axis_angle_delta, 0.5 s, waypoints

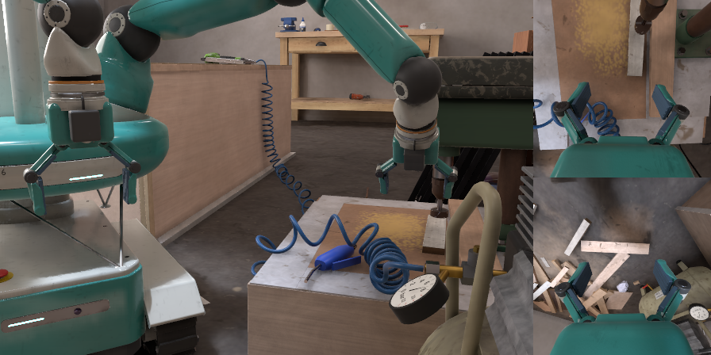R 437 36 171, 0 0 -100, 0 100 0, 96. L 437 602 124, -33 38 -87, 74 67 1, 96. Camera 1085 -52 346, -86 46 -22, 47 88 0

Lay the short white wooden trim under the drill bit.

done
